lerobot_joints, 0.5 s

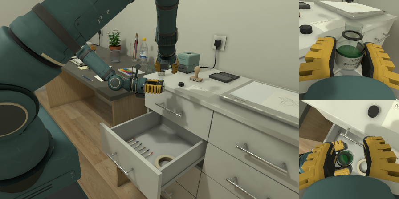R joints 0 43 18 98 -48 15 12, 660 -7 447, 49 38 -79, 60 -80 -2, 43. L joints 37 73 40 106 -63 -38 -26, 635 3 366, 67 -74 0, -74 -67 0, 38. Torso joints 55. Camera 58 -566 692, 61 67 -44, 75 -66 3
{"right_j1.pos": 0.4, "right_j2.pos": 42.9, "right_j3.pos": 17.6, "right_j4.pos": 97.8, "right_j5.pos": -48.2, "right_j6.pos": 15.4, "right_j7.pos": 11.6, "right_grip.pos": 49, "left_j1.pos": 36.7, "left_j2.pos": 73.0, "left_j3.pos": 40.2, "left_j4.pos": 106.4, "left_j5.pos": -63.4, "left_j6.pos": -38.3, "left_j7.pos": -26.2, "left_grip.pos": 43, "t1.pos": 55.4}

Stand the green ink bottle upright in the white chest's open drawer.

{"right_j1.pos": -4.7, "right_j2.pos": 55.9, "right_j3.pos": 19.3, "right_j4.pos": 69.0, "right_j5.pos": -39.9, "right_j6.pos": 48.7, "right_j7.pos": 7.7, "right_grip.pos": 48, "left_j1.pos": 36.7, "left_j2.pos": 73.0, "left_j3.pos": 40.2, "left_j4.pos": 106.4, "left_j5.pos": -63.5, "left_j6.pos": -38.3, "left_j7.pos": -26.2, "left_grip.pos": 32, "t1.pos": 55.5}
